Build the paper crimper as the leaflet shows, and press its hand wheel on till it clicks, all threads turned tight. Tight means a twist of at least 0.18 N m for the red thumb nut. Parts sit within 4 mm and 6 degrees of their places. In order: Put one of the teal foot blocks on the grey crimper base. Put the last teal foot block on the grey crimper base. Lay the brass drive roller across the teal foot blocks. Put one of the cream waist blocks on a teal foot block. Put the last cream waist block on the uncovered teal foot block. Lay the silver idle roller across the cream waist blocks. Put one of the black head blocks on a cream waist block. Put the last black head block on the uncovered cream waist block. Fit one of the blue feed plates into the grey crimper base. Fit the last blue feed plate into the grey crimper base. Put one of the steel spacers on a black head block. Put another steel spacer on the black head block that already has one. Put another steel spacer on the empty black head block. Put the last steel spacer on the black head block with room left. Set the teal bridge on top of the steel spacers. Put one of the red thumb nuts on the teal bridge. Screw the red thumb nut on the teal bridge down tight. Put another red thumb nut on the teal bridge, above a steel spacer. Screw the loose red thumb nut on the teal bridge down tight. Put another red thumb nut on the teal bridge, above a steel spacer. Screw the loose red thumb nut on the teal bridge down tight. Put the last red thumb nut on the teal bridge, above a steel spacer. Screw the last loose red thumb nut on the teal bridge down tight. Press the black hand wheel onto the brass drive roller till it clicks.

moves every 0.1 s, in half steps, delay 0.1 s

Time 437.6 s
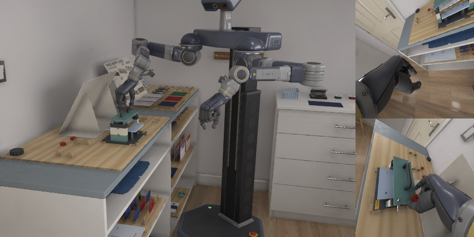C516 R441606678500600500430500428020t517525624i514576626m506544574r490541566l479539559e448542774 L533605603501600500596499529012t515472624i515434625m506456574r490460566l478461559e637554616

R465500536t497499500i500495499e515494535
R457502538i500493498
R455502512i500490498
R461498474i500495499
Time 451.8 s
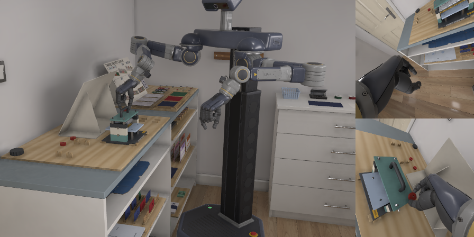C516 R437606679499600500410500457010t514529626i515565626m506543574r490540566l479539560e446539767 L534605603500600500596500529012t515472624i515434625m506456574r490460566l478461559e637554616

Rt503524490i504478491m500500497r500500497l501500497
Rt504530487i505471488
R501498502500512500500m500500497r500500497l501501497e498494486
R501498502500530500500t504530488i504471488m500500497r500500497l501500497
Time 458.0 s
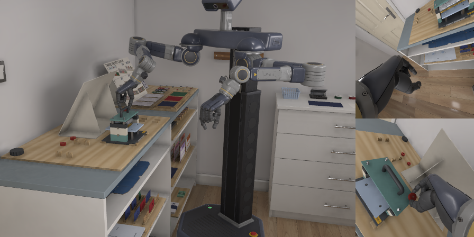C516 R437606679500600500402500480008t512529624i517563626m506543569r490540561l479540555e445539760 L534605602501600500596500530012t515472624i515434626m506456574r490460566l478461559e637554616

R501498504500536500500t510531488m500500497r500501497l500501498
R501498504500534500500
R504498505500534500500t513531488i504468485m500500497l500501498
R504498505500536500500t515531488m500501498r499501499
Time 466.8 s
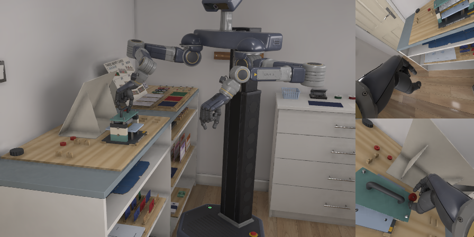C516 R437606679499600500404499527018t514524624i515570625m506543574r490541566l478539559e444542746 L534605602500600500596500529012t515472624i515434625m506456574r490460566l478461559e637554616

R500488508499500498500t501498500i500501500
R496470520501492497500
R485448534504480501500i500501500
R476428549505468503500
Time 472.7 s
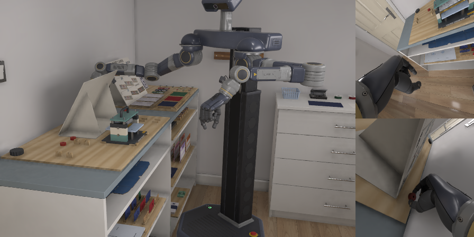C516 R372626762475597506478500402010t515528624i515564625m506543569r490540561l479539555e463579792 L534605603501600500596500529012t515472624i515434626m506456574r490460566l478461559e637554616

R511402496502502499500m500500497r500501497l500500498
R511402496e495454516
R511402496m500500497r500501498l500501498e494450514
R513402496e495452510
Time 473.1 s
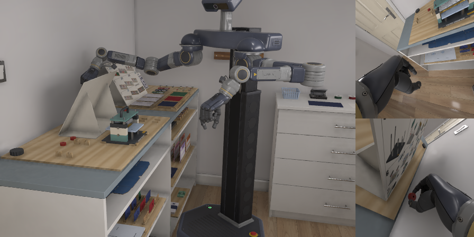C516 R374603761475597507477501403010t515528624i515564625m506543565r490541558l479540553e463572796 L534605603501600500596500529012t515472624i515434626m506456574r490460566l478461559e637554616

R520406490e496458508
R531410478498502501500m500501499r500501499l500501499e502464512
R548420460498506501500
R564426444500506500500
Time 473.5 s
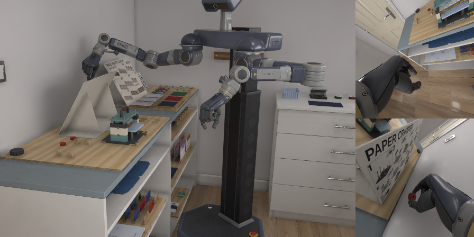C516 R379583757475596506476500403010t515528624i515564625m506544563r490542557l478541552e462562799 L534605603501600500596499529012t515472624i515434625m506456574r490460566l478461559e637554616

R575430437500508500500m500501499r500501499
R579434431499508498500e508476512
R581436429499508498500e505470509
R582436428499508498500e499460503
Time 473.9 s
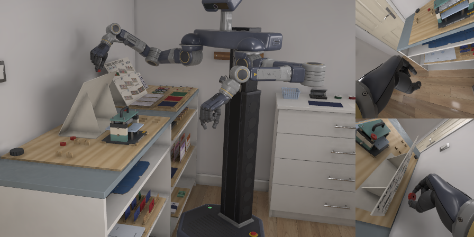C516 R395568743475596508471500404011t515528624i515564625m506545562r490543556l478541551e465558803 L534605603501600500596500529012t515472624i515434626m506456574r490460566l478461559e637554616

R582436428499508498500e495458497
R581436429500508500500e491450490
R581438429498508501500
R577442430497508499500
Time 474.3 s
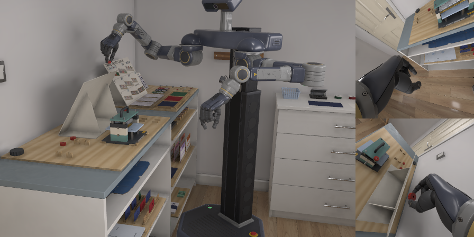C516 R413554727475596510464501407011t515528624i515564625m506545562r490543556l478541551e465549802 L534605603501600500596500529012t515472624i515434625m506456574r490460566l478461559e637554616

R562468429499508498500
R544500426499510498500
R521538425500510500500e461510449
R502566424498512501500e461528449
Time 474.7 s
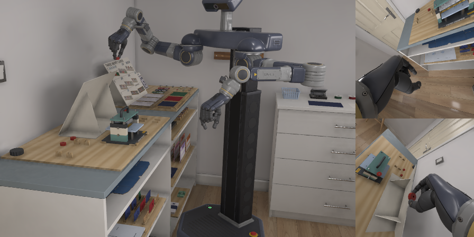C516 R424549713477597511459501409011t515528624i515564625m506545562r490543556l478541551e460540796 L534605603500600500596500529012t515472624i515434625m506456574r490460566l478461559e637554616

R493584423497512499500e468524451
R491588425500512500500
R493588425501512502500
R493586425498512501500
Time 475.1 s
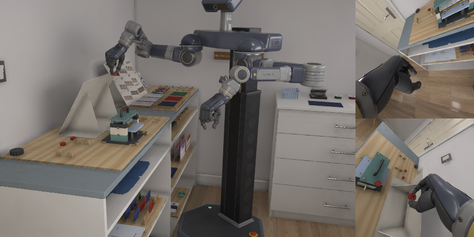C516 R423568694478597514450501414011t515528624i515564625m506545562r490543556l478541551e452545784 L534605603501600500596500529012t515472624i515434626m506456574r490460566l478461559e637554616

R491582430498510501500
R490572440499508503500e481524445
R493552458e488512462
R497530478498502501500e495510476
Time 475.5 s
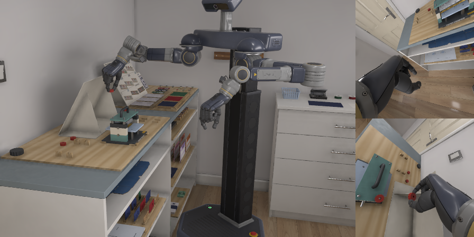C516 R421585679479597515444500417011t515528624i515564625m506545562r490543556l478541551e446551771 L534605602501600500596500529012t515472624i515434625m506456574r490460566l478461559e637554616

R500512492
R500502500
hold
hold
hold
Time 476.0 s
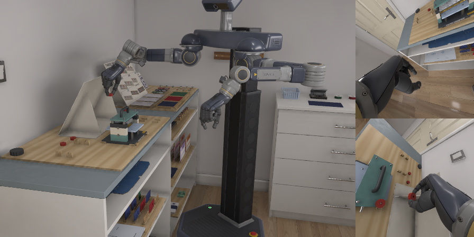C516 R421588677479597514443500418011t515528624i515564625m506545562r490543556l478541551e446552769 L534605603500600500596500529012t515472624i515434626m506456574r490460566l478461559e637554616

hold
R501500504
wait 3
R501494502 L501494502
R501482502e499482498 L501482502e497484499
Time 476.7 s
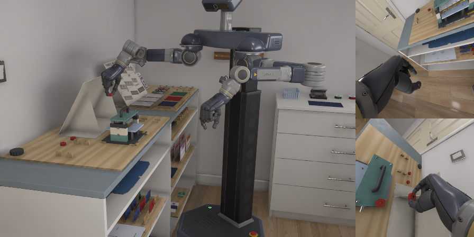C516 R421588677479597514443500418011t515528624i515564625m506545562r490543556l478541551e446552769 L534605603500600500596500529012t515472624i515434625m506456574r490460566l478461559e637554616

R501464502e499464498 L501466502e497466499
R501452504e499454498 L503454503e497452499
R503450503e499454496 L503448503e497452499
R501448502e499454496 L501448502e497454499
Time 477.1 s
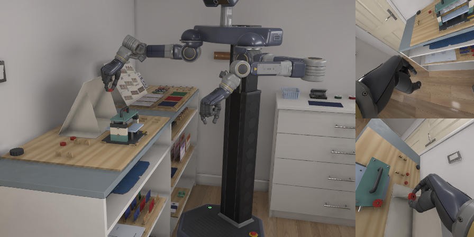C516 R421582677479597514443500418011t515528624i515564625m506545562r490543556l478541551e446546769 L534600603500600500596500529012t515472624i515434625m506456574r490460566l478461559e637547616

R501456502e499456496 L501456502e499458498
R501470502e499464498 L501470502e499464498
R501486502
L501496502
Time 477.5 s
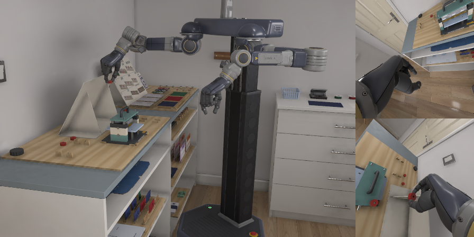C516 R421572677479597514443500418011t515528624i515564625m506545562r490543556l478541551e446536769 L534589603500600500596500529012t515472624i515434626m506456574r490460566l478461559e637538616

hold
hold
L503498501
R504500501
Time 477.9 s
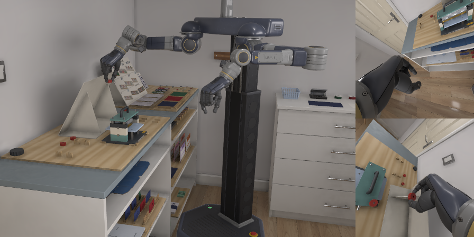C516 R420572677479597514443500418011t515528624i515564625m506545562r490543556l478541551e446536769 L534589603501600500596500529012t515472624i515434626m506456574r490460566l478461559e637537616

R510506491
R518516476500502500500
R532530448502506499500
R546544425500510500500
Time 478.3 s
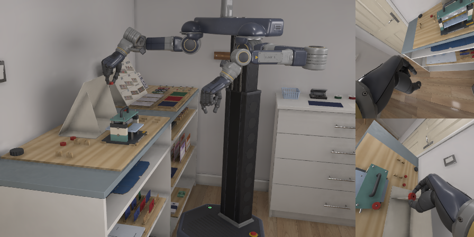C516 R423574673479597515442500418011t515528624i515564625m506545562r490543556l478541551e445537766 L534588603500600500596500529012t515472624i515434625m506456574r490460566l478461559e637537616

R554556410501510502500e493512397
R558562404501510502500e502514386
R556566411500512500500e511530394
R550572424498510501500e518534409
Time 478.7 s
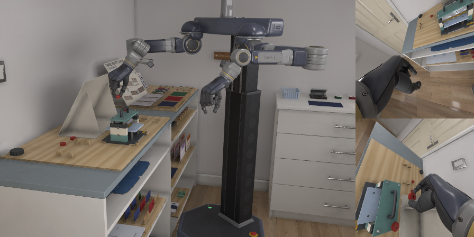C516 R435587652480596517436501423011t515528624i515564625m506545562r490543556l478541551e444540745 L534588602501600500596500529012t515472624i515434626m506456574r490460566l478461559e637537616

R537568444499508503500
R526554463501506502500
R514536479500504500500
R506518492
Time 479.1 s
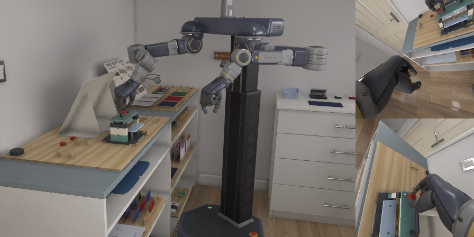C516 R442601641481596519431501427011t515528624i515564625m506545562r490543556l478541551e448547728 L534589602500600500596500529012t515472624i515434626m506456574r490460566l478461559e637537616

R502506499
hold
hold
hold
R502498499497500499500
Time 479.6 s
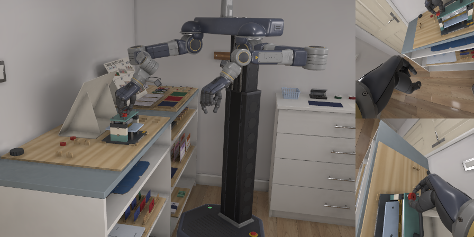C516 R442603640481596519431500427011t515528624i515564625m506545562r490543556l478541551e449548726 L534589602500600500596500529012t515472624i515434625m506456574r490460566l478461559e637537616

R501500497
R500502500498500501500
R501502502
R501506504
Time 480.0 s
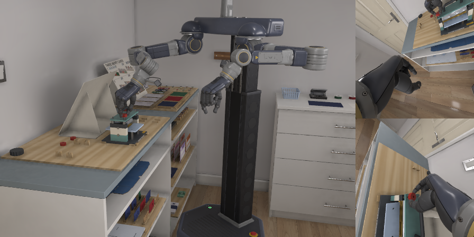C516 R443603639481597518431500427011t515528624i515564625m506545562r490543556l478541551e449549726 L534589602500600500596500529012t515472624i515434626m506456574r490460566l478461559e637537616

R501508504
R499510504
R499510503
hold
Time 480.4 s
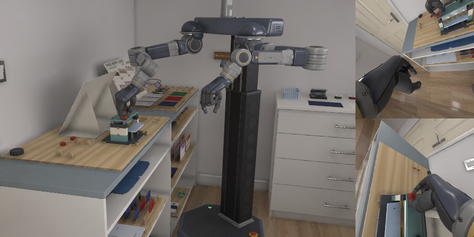C516 R443605639481597517431500427011t515528624i515564625m506545562r490543556l478541551e449550726 L534589602500600500596500529012t515472624i515434626m506456574r490460566l478461559e637537616

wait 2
Rt500509498i501492498
Rt500503499i500497499
Rt500499500i500501500
R501500504t500498500i500502500
Rt500498500i500502500
hold
R499500504497500497500i500501500
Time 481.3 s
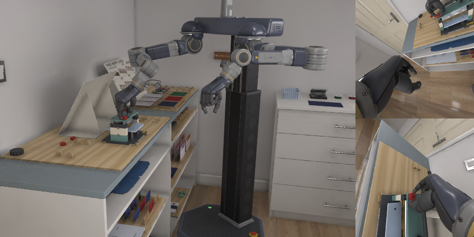C516 R443606639481597517431500427014t515526624i515566625m506545562r490543556l478541551e449550726 L534589602500600500596500529012t515472624i515434625m506456574r490460566l478461559e637537616

R496502508481500479500i500501500m500499503r500499502l500499501e490514543
R497502509467500462500i500501500m500499506r500497503l501497503
R513498500475500472500i500501500r500498506l501498505
R532498490489500491500i500501500r500499504
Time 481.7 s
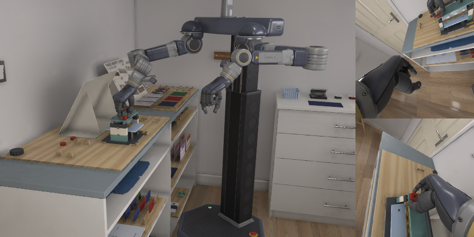C516 R443606639498600503431501428015t515525624i515568625m506544566r490541558l478539553e448554735 L534589602500600500596500530012t515472624i515434625m506456574r490460566l478461559e637537616

R536498495m500500502r500500503
R523498512m500500502r500500502l500500502
R493498523m500500502r500500502
R465500528m500500502r500500502l500500502e493494525
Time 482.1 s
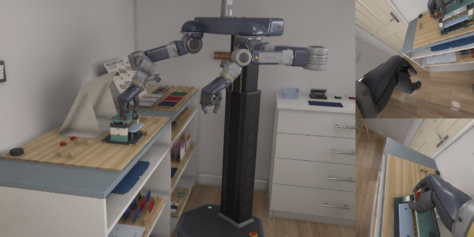C516 R449606639500600500431500427016t515525624i515569625m506544569r490540562l479539556e448556736 L534589602500600500596500529012t515472624i515434625m506456574r490460566l478461559e637537616

R458500534m500500502r500500502e492492534
R452500542m500500504r500500502l500500502
R456500514i499492499
R461498474
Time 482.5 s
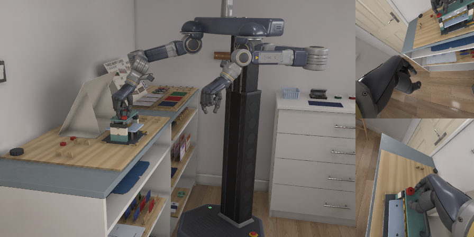C516 R440606645500600500431500427016t515525624i515570626m506543573r490540565l478539559e447555743 L534589602500600500596500529012t515472624i515434625m506456574r490460566l478461559e637537616

R494498462i500499500
R530498468
R541498469e507494460
R544498467t507502501
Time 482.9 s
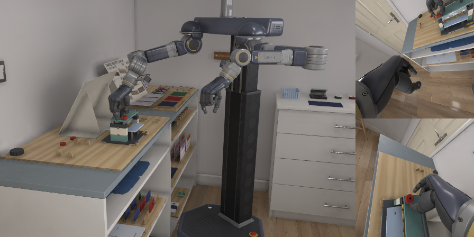C516 R438606639500600501431500428017t509523624i515568625m506544574r490540566l478539560e448555737 L534589603501600500596500529012t515472624i515434626m506456574r490460566l478461559e637537616

R547498496t510508500
R541500531
R507498542t501502500
R471498536t499500500e492494534
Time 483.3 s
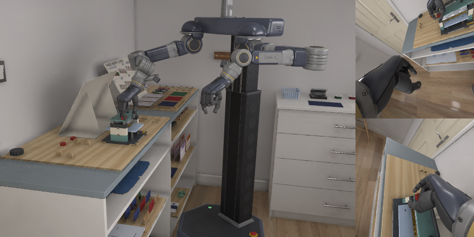C516 R448606638499600500431500427015t516526624i515568625m506544574r490540566l478539560e448556735 L534589602500600500596500530012t515472624i515434625m506456574r490460566l478461559e637537616

R461500535
R454500541t499499500
R455500512i499492499
R461498474
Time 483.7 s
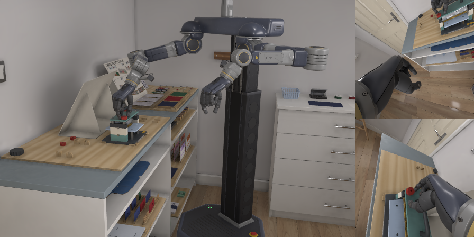C516 R440606645500600500431500427016t515526624i515570626m506544574r490540566l478539560e447555743 L534589602500600500596500530012t515472624i515434625m506456574r490460566l478461559e637537616

R494500462i500499500
R530498468e505494463
R541498469e506494465
R544498467e508498464
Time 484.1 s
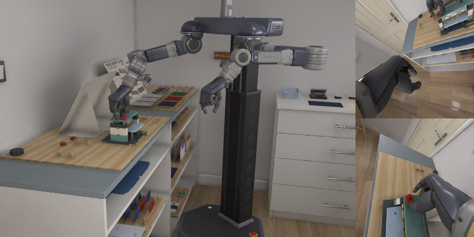C516 R439606638500600501431501428019t508521624i515568626m506544574r490540566l478539560e448555737 L534589603501600500596500529012t515472624i515434625m506456574r490460566l478461559e637537616

R547498496t510508500e504504486
R541498531500502500500t505506499e496506522
R507498542t501502500e494504533
R471498536t499500500e494500533
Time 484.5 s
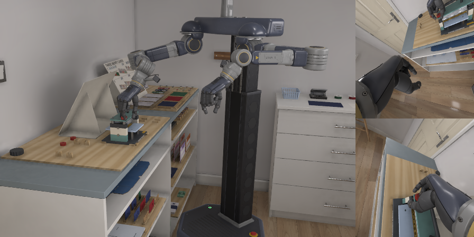C516 R448606639500600500431500428014t517526624i515568626m506544574r490540566l478539560e448555735 L534589602500600500596500530012t515472624i515434625m506456574r490460566l478461559e637537616

R461500537t498499500e494500535
R454502541
R455502512i499492498
R460498473
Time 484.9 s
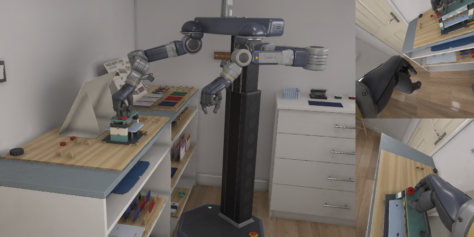C516 R441606644500600501431500428017t515526624i515572626m506544574r490540566l478539560e447555743 L534589602500600500596500530012t515472624i515434625m506456574r490460566l478461559e637537616

R493498463i500499500
R530498468e504494467
R542498468e506494465
R544496467t507502500
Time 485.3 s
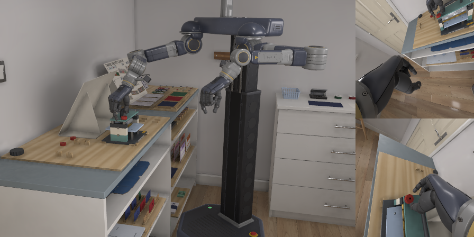C516 R439606638500600501431501428019t507522624i515568625m506544574r490540566l478539560e447554737 L534589603501600500596500529012t515472624i515434625m506456574r490460566l478461559e637537616

R545498497t511507500
R541500531t506506500
R509500541t501501500
R473498535t498500500e493496531
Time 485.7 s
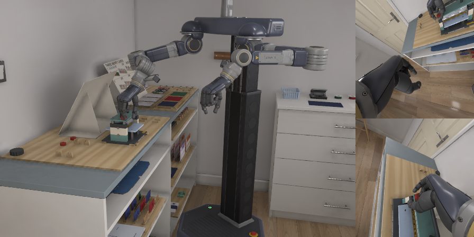C516 R448606638500600501431500428015t517525624i515568626m506544574r490540566l478539560e448555735 L534589602500600500596500530012t515472624i515434625m506456574r490460566l478461559e637537616

R461500537e492492536
R457500545
R475500535
Ri499494499
